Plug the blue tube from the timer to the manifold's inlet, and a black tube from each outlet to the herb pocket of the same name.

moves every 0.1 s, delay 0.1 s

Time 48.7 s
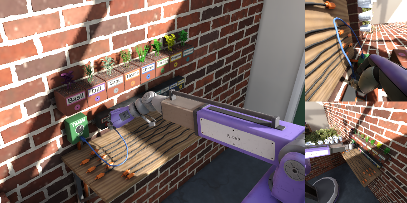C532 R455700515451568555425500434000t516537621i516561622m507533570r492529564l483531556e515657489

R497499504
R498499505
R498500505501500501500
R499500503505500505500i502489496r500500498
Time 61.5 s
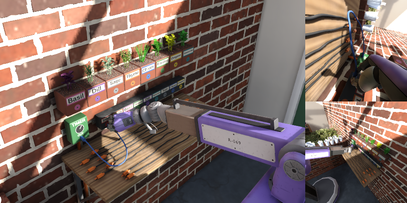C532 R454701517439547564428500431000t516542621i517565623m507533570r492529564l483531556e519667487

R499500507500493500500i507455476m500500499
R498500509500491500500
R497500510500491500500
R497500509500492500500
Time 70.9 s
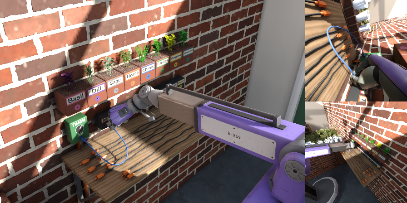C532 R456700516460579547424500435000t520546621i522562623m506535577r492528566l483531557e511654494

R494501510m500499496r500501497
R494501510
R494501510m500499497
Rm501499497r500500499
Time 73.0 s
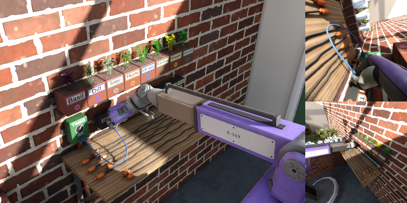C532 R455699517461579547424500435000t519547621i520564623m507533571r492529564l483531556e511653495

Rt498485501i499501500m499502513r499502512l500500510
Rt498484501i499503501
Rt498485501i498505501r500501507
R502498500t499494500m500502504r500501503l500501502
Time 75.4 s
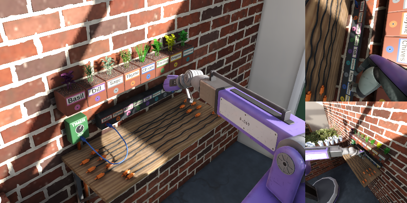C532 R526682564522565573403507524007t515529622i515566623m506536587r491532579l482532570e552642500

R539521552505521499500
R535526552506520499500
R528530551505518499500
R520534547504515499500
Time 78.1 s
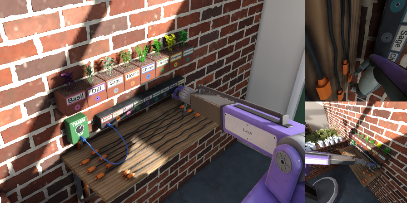C532 R545717601553557563422504562007t515529622i515566623m506536587r491532579l482532570e550676531

R501506499
hold
hold
hold
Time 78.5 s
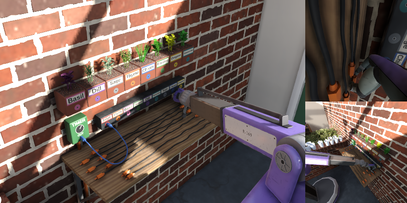C532 R545720601553557563422504562007t515529622i515566623m506536587r491532579l482532570e550679531

Rt500503500i500496499
Rt500505500i501495499
Ri500497500
Rt500505500i500502500
Rt500501499i499505500
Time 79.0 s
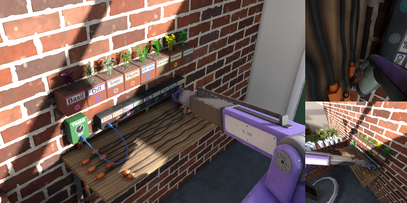C532 R545720601553557563422504562002t515532622i516562622m506536587r491532579l482532570e550679531

Rt501505498i500499500m500499498r500499497l500500498
Rt501508498i501494499m501498496r500499496l501499496
Rt501508498i501493499r500499496
Rt500505499i500496499m500498496r500499496l501499496
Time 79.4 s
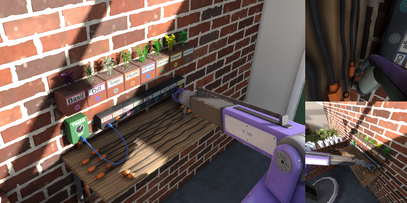C532 R545720601553557563422504562000t515536621i515564622m506535585r491531577l482532569e550679531

Ri500495499m500498496r500499496l501499496
R500498500t501505498i501495499m500498496r500499496
R500496500t501506498i501494499m500499496r500499496l501500497
R500492499r500499496
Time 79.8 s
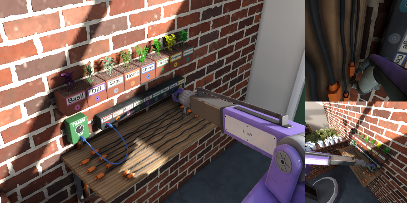C532 R545720601553557563422504562000t515537621i516564622m507533580r492530573l483531564e550679531

R501489499m500500497r500499496l500500498
R501490499t501507498i501494499m500500497r500500496
R501494500m500500497l500500499
Ri501494499m500500497r500500497l501500499
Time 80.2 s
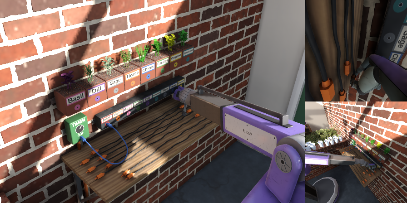C532 R545717601553557563422504562000t515537621i516563622m507533577r492529569l483531561e550676531

Rt500508498m500500497r500500497
Rr500500497l501500499
Ri501493499m500500498r500500497
Rt501509497m500500498r500500497
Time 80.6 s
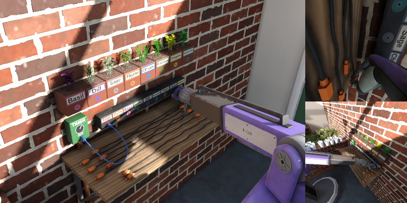C532 R545716601553557563422504562000t515537622i516563622m507533574r492529567l483531559e550676531

Rr500500497l501500499
Rm500500498
R501497499t502512495i501491498
R503490499t502517493i502485496
R507481500500499501500t502518492i502483495
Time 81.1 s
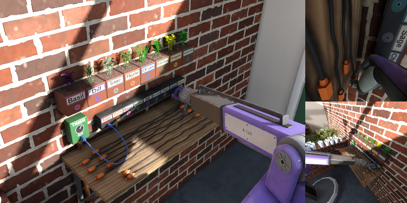C532 R545716601553557563422504562000t515538622i516563622m507533571r492529565l483531557e550676531

R518470502500497502500t502519492i503481495r499500498
R530463505500495503500t502520491
R539460509501494504500i503481494m500500499
R541463513501493504500
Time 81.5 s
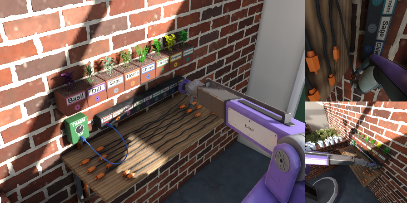C532 R553705602548559565419501559000t515538622i517561622m507533571r492528565l483531557e557667531

R541465519500492503500t503523489i502480493
R540466525500490502500t503520491i503482495
R538463535500488502500t504522490i504479494
R536461541500485502500i504478493
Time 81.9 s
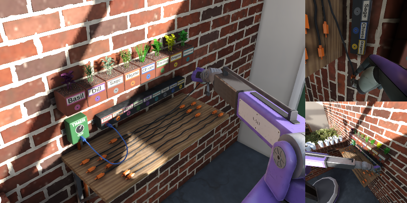C532 R566693609540560569414498551000t515539621i516562622m507533570r492528565l483531557e575656537

R530460542499481501500t502520491i503480492
R521463532499478500500t502519492i502481492l500501500
R503472508499476500500
R495486494499482500500
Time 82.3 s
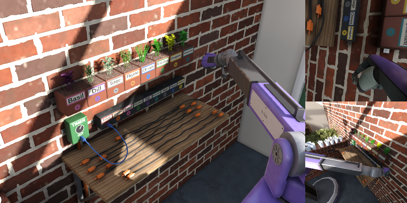C532 R578677625519562576403498526000t515546620i518555621m507533570r492529564l483531557e594643555

R493496491l501500501
hold
Ri504481492l501500500
R500499499t501508497i502491497m500499498r500499497l501500498
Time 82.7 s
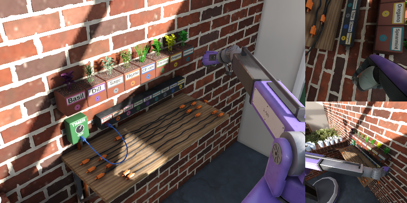C532 R575675623510562577401498514000t515547620i517556621m507533571r492529564l483531557e598640557

Rt500499500i501500500r500500497
Rm500499501r500501500l501500502
Rm500500504r500501503l501500506
Rt500494501i499505501m500503514r499502513l500501514
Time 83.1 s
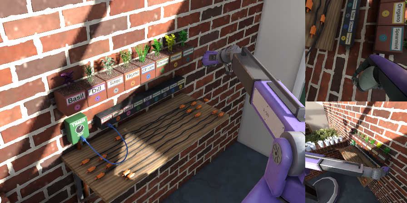C532 R575675623510562577401498514000t515544620i517557621m507533571r492529563l483531556e598640557

R501501498t500489501m500502511r499501510l500501510
R504508496t499486501i498507501
R506517493499503500500t499487500i498507501m500501503r500501503l500500502
R508527490497509501500m500502505r500501503l500501502
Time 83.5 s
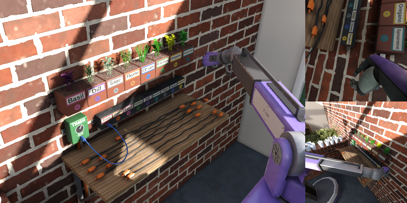C532 R576678622510563577401498515000t515533621i516563622m507535582r491530575l482532566e599641557

R508531489494516503500t501496500l500501502
R506528491492521504500i500501500l500501504
R503522495491524504500
R500515498491526504500t500501501i500499500l500500502
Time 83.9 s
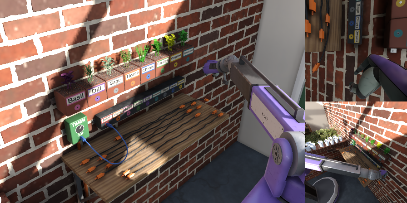C532 R580689618523569568407496536009t515527621i515567623m507536586r491531578l482532569e596649552

R499513499491526504500l500500501
R499512500490526504500l500500501
R499516501490526504500
R499524502491527504500
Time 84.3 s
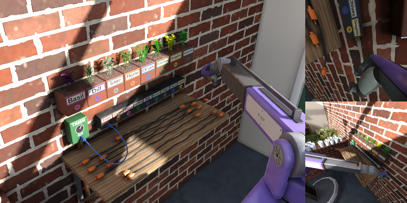C532 R580695618539579548424498565008t515528622i515566623m507536587r491531578l482532570e587651552

R499533501492524504500
R499539501494518503500
R499539500496511502500
R500532499498506501500
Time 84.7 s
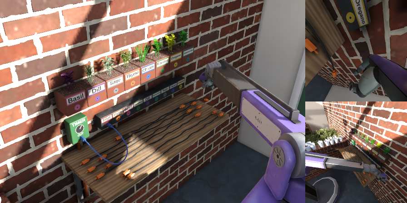C532 R580709618546585527446502584008t515528622i515566623m507536587r491531578l482532570e579658558

R500521499
R500510499
hold
hold
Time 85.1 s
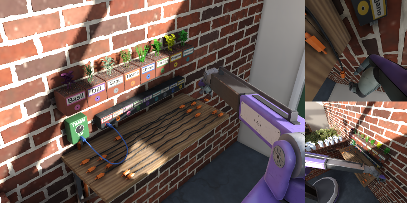C532 R580717618546585525449503586008t515528622i515566623m507536587r491531578l482532570e577666559

hold
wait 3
R497512497498499502500
R493523495497497504500
R493524494
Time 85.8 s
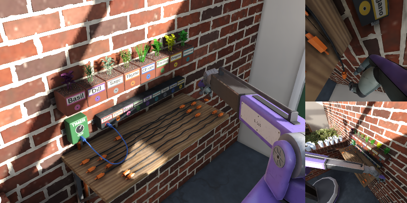C532 R579719617545586524448503585008t515528622i515566623m507536587r491531578l482532570e577667559

R494516495499499502500
R496507497
R498504498
hold
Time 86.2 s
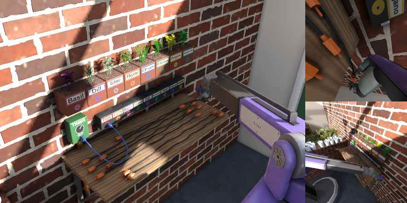C532 R577726616542588523446503584008t515528622i515566623m507536587r491531578l482532570e577673558

hold
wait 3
R499499499
R499500499t500503500i500498500
Rt500506499i501495499
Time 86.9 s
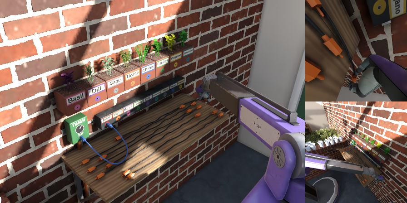C532 R576726616542588523446503584008t515528622i515566623m507536587r491531578l482532570e576673558

Ri501495499
Rt500505500
Rt500504500i500502500
Rt500501500i499504501
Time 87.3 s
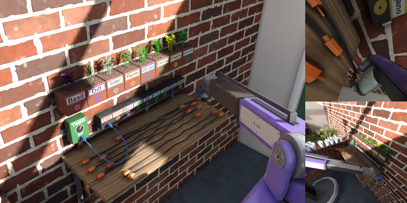C532 R576726616542588523446503584001t515533622i516562622m507536587r491531578l482532570e576673558

Rt500504498i500499500m500499497r500499496l501500498
Ri500498500m500498496l501499496
Rt500504499i500497500m500498496r500499496
R500496500m500498496r500499496l501499496
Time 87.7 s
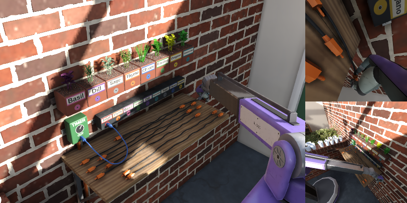C532 R576726616542588523446503584000t515536621i516564622m507535584r491530576l482532567e576673558

R500493500t501504499i501496499m500498496r500499496l501500497
R500490499t501505499i501495499m500499496r500499496l501500497
R500489499m500499496r500499496
hold
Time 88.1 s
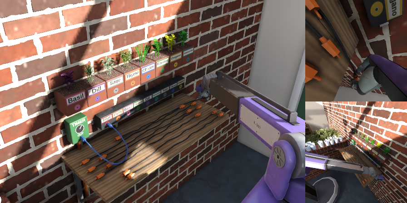C532 R576724616542588523446503584000t515537621i516563622m507533579r492529572l483531563e576672558

R500495499m500500498r500500497l501500499
R501498499m500500498
Rr500500497
hold
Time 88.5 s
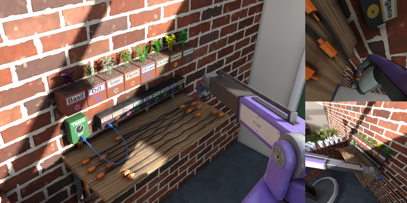C532 R576723616542588523446503584000t515537621i516563622m507533577r492529570l483531562e576670558

hold
R500504499t500505498i500495499
R500508499500499500500m500500499r500500497
R500509499t501506498l501500500
R500507499t501504499i501496500r500500498
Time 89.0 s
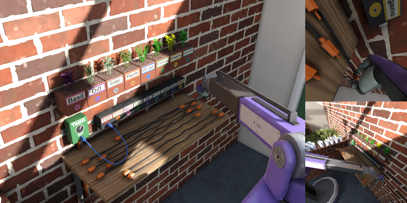C532 R576725616542588523446503584000t515537621i516563622m507533576r492529569l483531561e576672558

Rt500501500i500499500r499500500l500500501
Rt500499500i500501500m500500501r500500501l500500501
hold
R500498500t500499500i500501500
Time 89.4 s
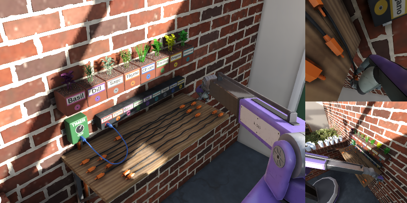C532 R576727616542588524446503584000t515537622i516563622m507533575r492529569l483531561e576674558

hold
hold
R501497499
R502496499t500498500i500501500m500500502r500500501l500500502
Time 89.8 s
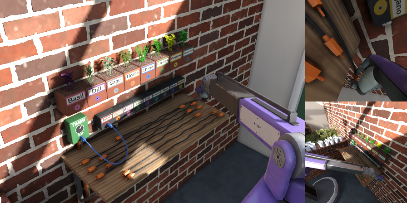C532 R576727616542588524446503584000t515536622i516564623m507533576r492529570l483531561e576673559

R502496500t500495500i500502500m500501506r499501503l500501506
Rt500494500m500502508r499502505
Rm500502507r499502505l500501506
Rm500502505l500501505
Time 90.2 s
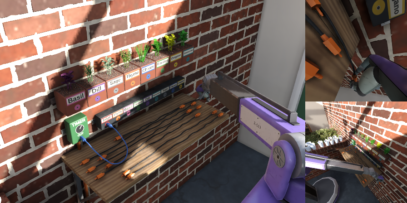C532 R577726616542588524446503584003t515532622i516566623m507534581r492530573l483531565e577673559

Ri500499500r500501503
hold
Rm499501501l500501502
hold
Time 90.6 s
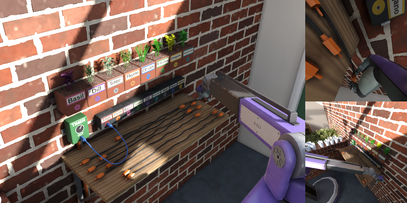C532 R577726616542588524446503584006t515530622i516565623m507536586r491532578l482532569e577673559

hold
R500498499l500500501
R500498499500501500500t500501501i500498500
Rt500504500i500495499
Rt500505500
